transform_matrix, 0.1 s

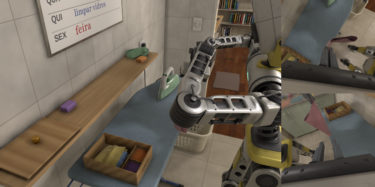R 339 -190 1132, 20 82 -54, 97 -23 0, 24. L 349 28 1170, 30 -35 -89, -94 -28 -21, 2. Base. Camera 236 941 1653, 30 -81 -50, -94 -33 -2
right matrix: 0.122 0.972 0.200 0.339 0.521 -0.234 0.821 -0.190 0.845 0.004 -0.535 1.132; gripper: 0.024
left matrix: 0.171 -0.939 0.298 0.349 -0.895 -0.275 -0.352 0.028 0.412 -0.207 -0.887 1.170; gripper: 0.002
base: 0.000 0.000 0.000

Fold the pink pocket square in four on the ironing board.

right matrix: 0.122 0.973 0.198 0.338 0.522 -0.233 0.821 -0.190 0.844 0.004 -0.536 1.131
left matrix: 0.172 -0.938 0.302 0.348 -0.894 -0.277 -0.353 0.028 0.415 -0.209 -0.886 1.170; gripper: 0.003
